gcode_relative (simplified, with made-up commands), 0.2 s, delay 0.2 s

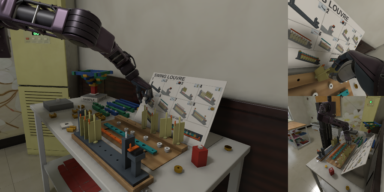R 555 -343 938, 0 1 -100, 74 -67 0, 13, tips 13 26 105, 20 52 105, 5 52 105, -8 33 55, -18 33 50. Base. Camera 34 -905 1143, 66 71 -23, 74 -68 2

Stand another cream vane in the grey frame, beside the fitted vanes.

G91 G1 X0.0 Y0.0 Z0.0 A-0.1 B-0.3 C-0.1 S13.0
